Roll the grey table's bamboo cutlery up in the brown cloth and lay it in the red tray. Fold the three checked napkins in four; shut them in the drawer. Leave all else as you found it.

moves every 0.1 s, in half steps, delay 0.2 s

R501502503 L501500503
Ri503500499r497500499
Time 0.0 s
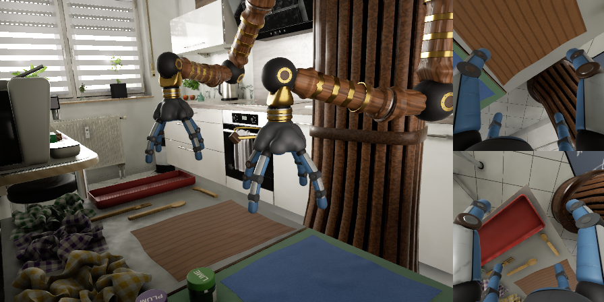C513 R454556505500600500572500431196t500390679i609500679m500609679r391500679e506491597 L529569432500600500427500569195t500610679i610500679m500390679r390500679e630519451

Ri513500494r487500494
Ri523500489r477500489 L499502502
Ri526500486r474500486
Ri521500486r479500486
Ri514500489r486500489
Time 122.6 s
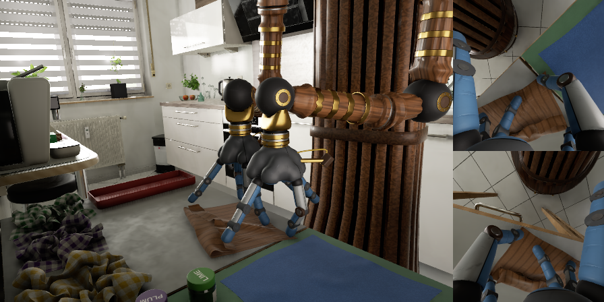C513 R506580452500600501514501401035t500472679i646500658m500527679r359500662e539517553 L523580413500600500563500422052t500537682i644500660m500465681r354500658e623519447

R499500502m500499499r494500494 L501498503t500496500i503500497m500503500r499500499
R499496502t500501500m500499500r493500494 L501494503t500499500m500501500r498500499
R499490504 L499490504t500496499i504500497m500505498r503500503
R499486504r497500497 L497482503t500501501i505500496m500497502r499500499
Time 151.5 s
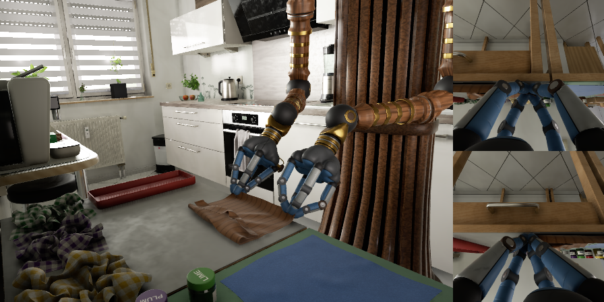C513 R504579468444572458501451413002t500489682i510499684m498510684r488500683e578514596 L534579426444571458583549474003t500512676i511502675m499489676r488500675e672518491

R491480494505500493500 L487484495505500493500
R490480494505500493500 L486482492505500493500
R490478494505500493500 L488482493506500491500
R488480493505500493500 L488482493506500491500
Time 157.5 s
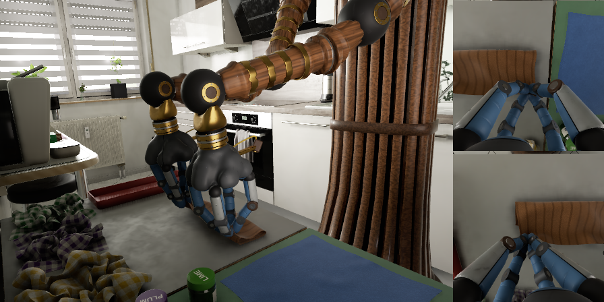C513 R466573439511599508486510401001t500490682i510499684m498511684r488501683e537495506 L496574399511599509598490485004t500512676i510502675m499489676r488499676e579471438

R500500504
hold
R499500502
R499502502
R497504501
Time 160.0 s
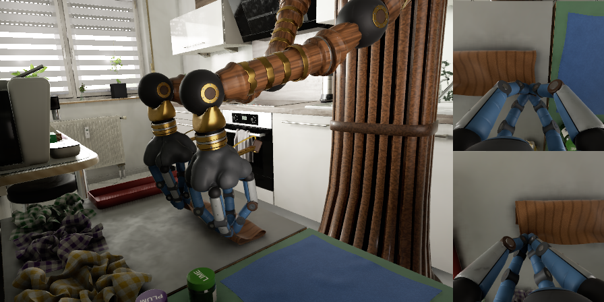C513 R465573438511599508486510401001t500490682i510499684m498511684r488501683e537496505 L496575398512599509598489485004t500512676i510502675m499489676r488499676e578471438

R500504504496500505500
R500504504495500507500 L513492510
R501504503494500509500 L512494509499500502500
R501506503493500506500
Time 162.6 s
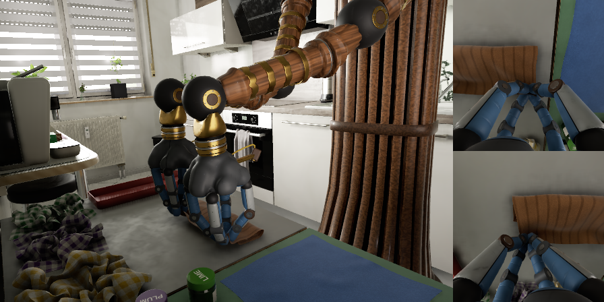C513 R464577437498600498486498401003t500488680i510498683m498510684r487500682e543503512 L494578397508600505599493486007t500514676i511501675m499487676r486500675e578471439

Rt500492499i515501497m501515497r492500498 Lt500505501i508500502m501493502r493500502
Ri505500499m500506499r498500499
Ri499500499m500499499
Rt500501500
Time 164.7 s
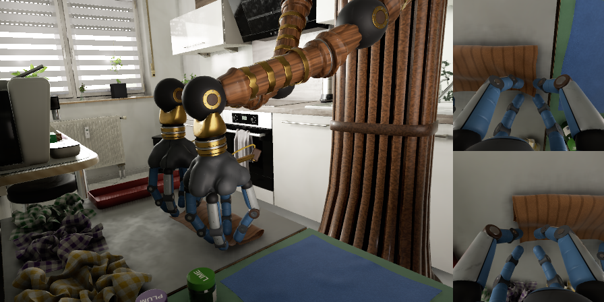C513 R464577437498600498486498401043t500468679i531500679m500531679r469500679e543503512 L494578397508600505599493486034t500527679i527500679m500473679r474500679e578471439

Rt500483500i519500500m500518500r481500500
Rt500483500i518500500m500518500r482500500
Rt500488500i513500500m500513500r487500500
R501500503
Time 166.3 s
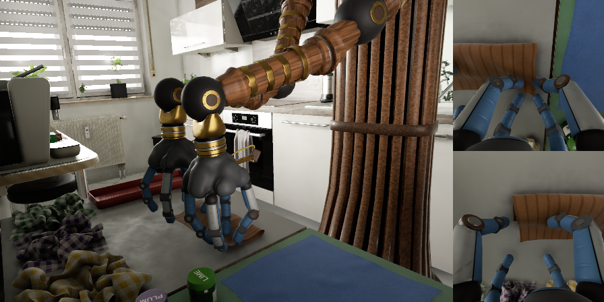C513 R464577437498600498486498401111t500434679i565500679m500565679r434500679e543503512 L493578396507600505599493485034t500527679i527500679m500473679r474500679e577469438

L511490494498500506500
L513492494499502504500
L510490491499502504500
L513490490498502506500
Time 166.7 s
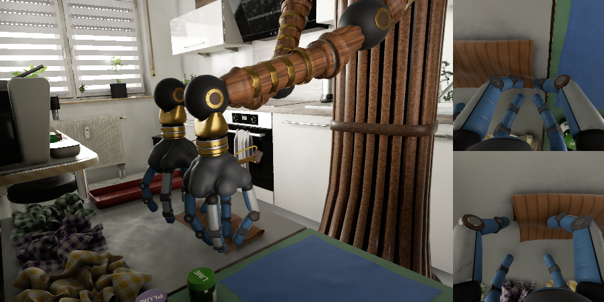C513 R464577437498600498486498401111t500434679i565500679m500565679r434500679e543503512 L493578393505600504599496485034t500527679i527500679m500473679r474500679e580473438

L515488489496500505500
L518488486496500505500
L517486483498502506500
L521488485499502504500
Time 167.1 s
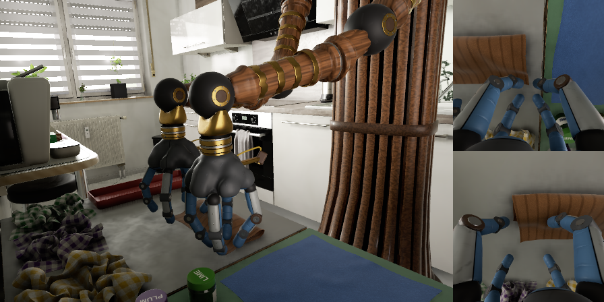C513 R464577437498600498486498401111t500434679i565500679m500565679r434500679e543503512 L494576389502600503599499484034t500527679i527500679m500473679r474500679e583476437

L521484485496500505500
L525484486496500505500
L529484488497500503500
L531480486497500503500
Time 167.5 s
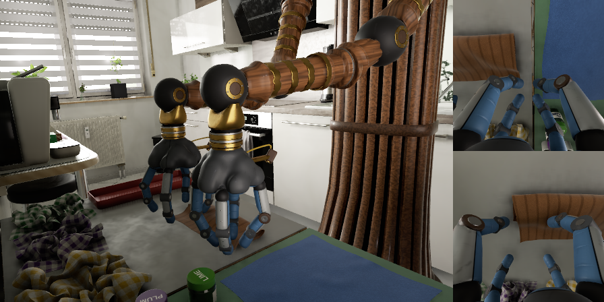C513 R464577437498600498486498401111t500434679i565500679m500565679r434500679e543503512 L498573384497600500598503483034t500527679i527500679m500473679r474500679e592485437

L533478487496500505500
L536478490
L540478492497498503500
L541478495497498503500
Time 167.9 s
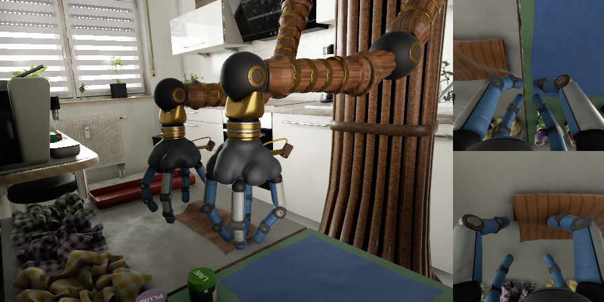C513 R464577437498600498486498401111t500434679i565500679m500565679r434500679e543503512 L504569381494600498598505483034t500527679i527500679m500473679r474500679e599491438

L542478497497500503500
L540478496497500503500e514512503
L539478500497498501500
L537478504497498501500
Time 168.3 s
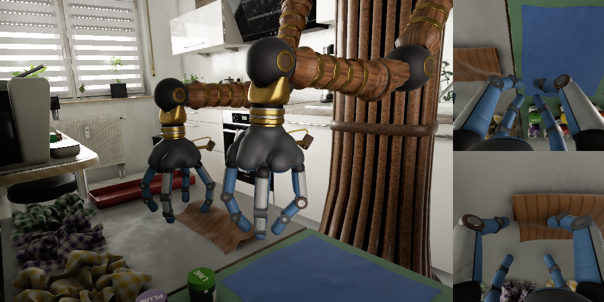C513 R464577437498600498486498401111t500434679i565500679m500565679r434500679e543502512 L512564379491600496598508483034t500527679i527500679m500473679r474500679e608498441

L538480502
L533484502498498499500
L529486503497498501500
L525486503
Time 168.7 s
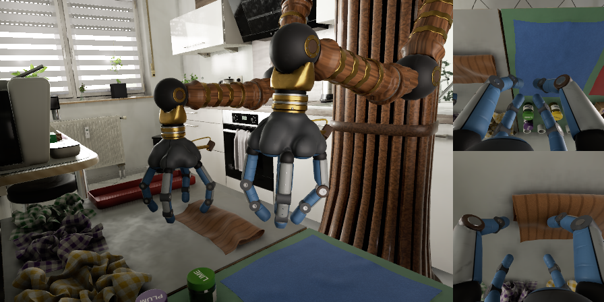C513 R464577437498600498486498401111t500434679i565500679m500565679r434500679e543503512 L522558378489599493598509484034t500527679i527500679m500473679r474500679e615504445

L520490504498500499500
L514492503
L509496504
hold
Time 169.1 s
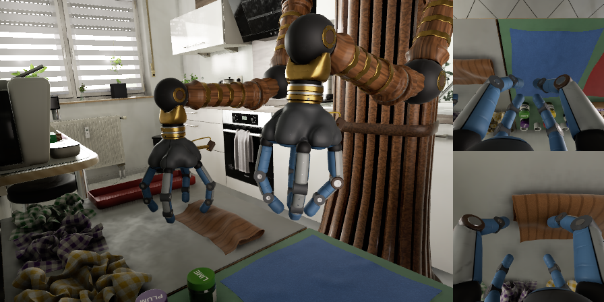C513 R464577437498600498486498401111t500434679i565500679m500565679r434500679e543503512 L527555378489599492598510485034t500527679i527500679m500473679r474500679e618506447

hold
hold
R501492503
R500484504
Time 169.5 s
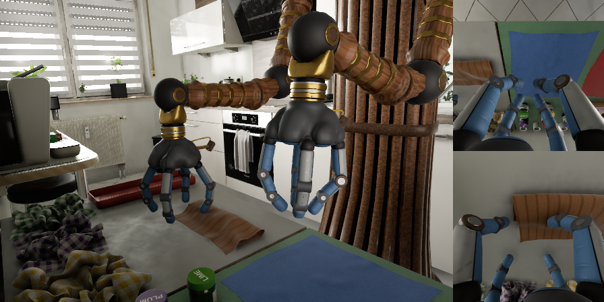C513 R464577437498600498486498401111t500434679i565500679m500565679r434500679e543503512 L528555378489599492598510485034t500527679i527500679m500473679r474500679e619507447

R500476504
R503472503
R511468500
R522468500
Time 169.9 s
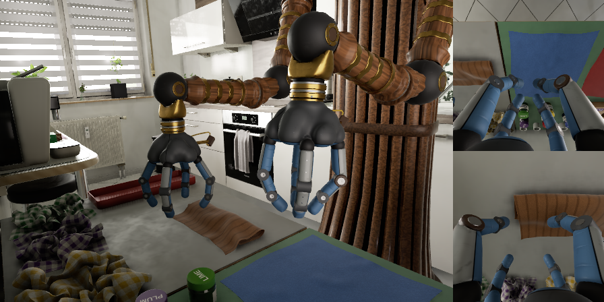C513 R464573437498600498486498401111t500434679i565500679m500565679r434500679e543503512 L528555378489599492598510485034t500527679i527500679m500473679r474500679e619507447

R534472496
R545480494
R546488492
R543496489
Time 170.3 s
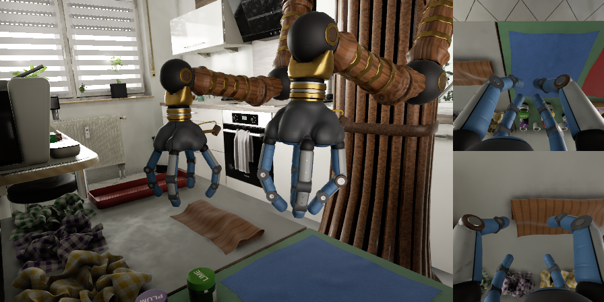C513 R469566436498600498486498401111t500434679i565500679m500565679r434500679e546504513 L528555378489599492598510485034t500527679i527500679m500473679r474500679e619507447

R543502489
R541504488501500498500
R539504488501500496500
R540506486
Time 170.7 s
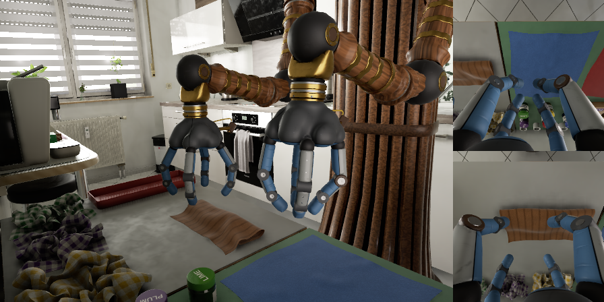C513 R479565433498600498486498401111t500434679i565500679m500565679r434500679e551506514 L528555378489599492598510485034t500527679i527500679m500473679r474500679e618507447

R538508485501502498500
R535510488
R527508491501500498500
R517506494
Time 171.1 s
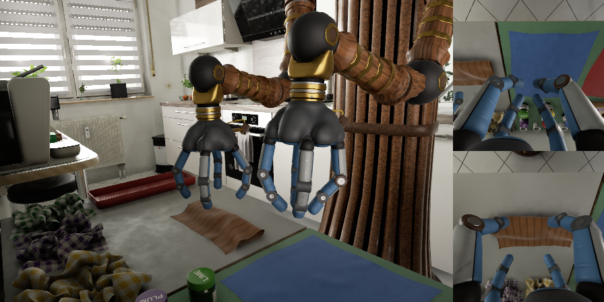C513 R489566429499600499485499401111t500434679i565500679m500565679r434500679e554507514 L528555378489599492598510485034t500527679i527500679m500473679r474500679e618507447

R509504499
hold
hold
hold
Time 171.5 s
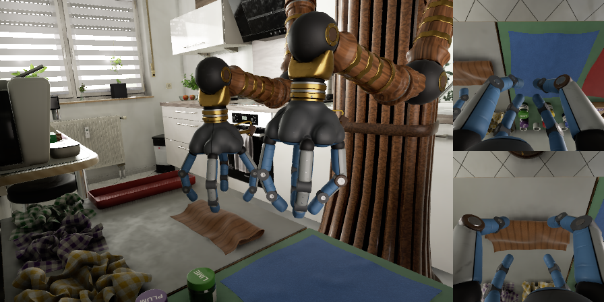C513 R491567428500600500485500401111t500434679i565500679m500565679r434500679e555507514 L528555378489599492598510485034t500527679i527500679m500473679r474500679e618507447

R499504502t500505500i495500500m500495500r505500500
R501508503
R501514503t500505500i495500500m500495500r505500500
R500518504i496500499m500496499r504500499
R502520505t500507499i490500499m500490498r510500498
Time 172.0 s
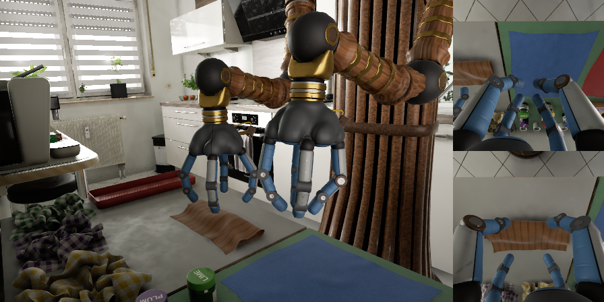C513 R491568428500600500485500401105t500438679i562500679m500562679r437500679e555507514 L528555378489599492598510485034t500527679i527500679m500473679r474500679e618507447

R502524505t500501500i499500500m500499500r501500500
R503522503i502500501m500502501
R501518503
R501514503500498500500
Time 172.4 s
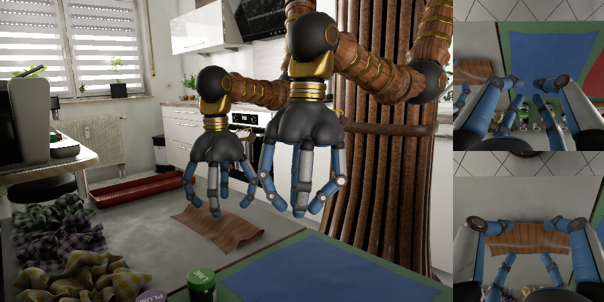C513 R491573428500600500485500401094t500442679i556500678m500556678r443500678e555507514 L528555378489599492598510485034t500527679i527500679m500473679r474500679e618507447

R500510504
hold
R500502504
hold
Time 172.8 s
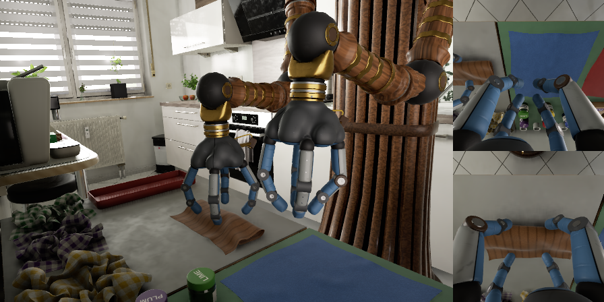C513 R492576428500600500486500401098t500441679i559500679m500559679r441500679e555507515 L528555378489599492598510485034t500527679i527500679m500473679r474500679e618507447

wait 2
R501504503
R501510503e494484472
R501512503
R501510503
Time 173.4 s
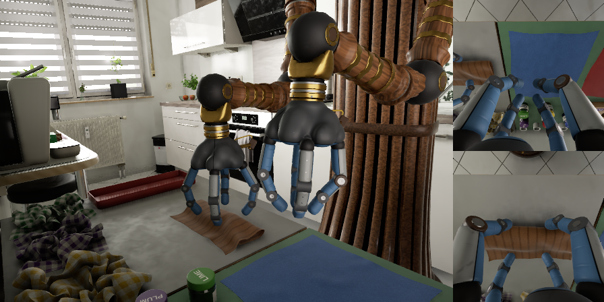C513 R492577428500600500486500401098t500441679i559500679m500559679r441500679e555507515 L528555378489599492598510485034t500527679i527500679m500473679r474500679e618507447

R500510504
R501512503
R501512503500502500500
R501508503
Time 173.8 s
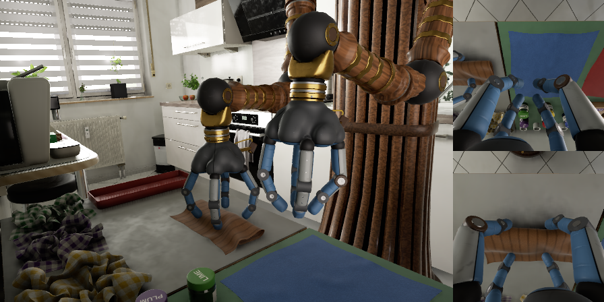C513 R492579428500600500486500401098t500441679i559500679m500559679r441500679e555507514 L528555378489599492598510485034t500527679i527500679m500473679r474500679e618506447

R500506504
Rm500501500
hold
hold
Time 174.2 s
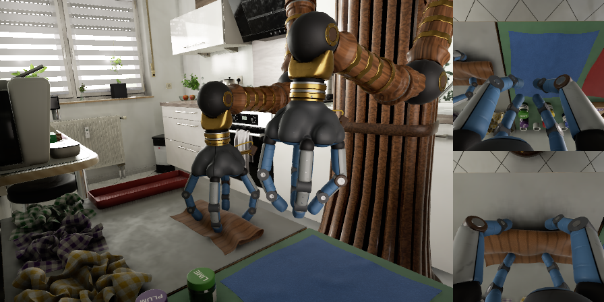C513 R492580428500600500485500401099t500441679i559500679m500559679r441500679e555507514 L528555378489599492598510485034t500527679i527500679m500473679r474500679e618506447

hold
Rt500502500i498500500m500498500r502500500
Rt500504499i495500499m500495499r505500499
Rt500502500i498500500m500498500r502500500
Rt500501500i498500500m500498500r502500500
Rt500505499i493500499m500493499r507500499
Rt500501500i499500500m500499500r501500500
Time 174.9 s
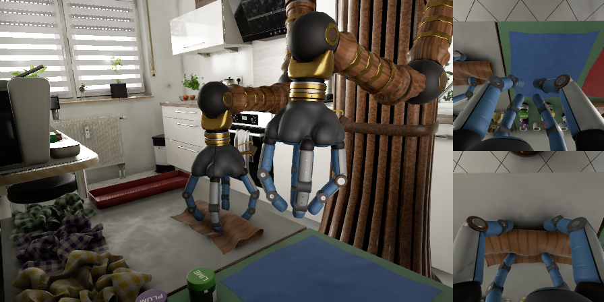C513 R492581428500600500485500401094t500444678i556500679m500557678r444500678e555507514 L528555378489599492598510485034t500527679i527500679m500473679r474500679e618506447

Rt500504499i494500499m500494499r505500499
Rt500500501i500500501m500499501r500500501
Rt500501500i498500500m500498500r502500500
Rt500505500i493500499m500492499r508500499
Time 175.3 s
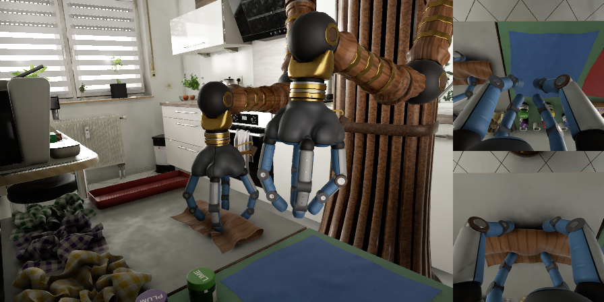C513 R492581428500600500485500401089t500446678i553500678m500554678r447500678e555507514 L528555378489599492598510485034t500527679i527500679m500473679r474500679e618506447

Rt500503500i498500500m500497500r502500500
Rt500502500i496500500m500496500r503500500
Rt500506499i491500498m500491498r508500498
Rt500509498i487500497m500487497r512500497
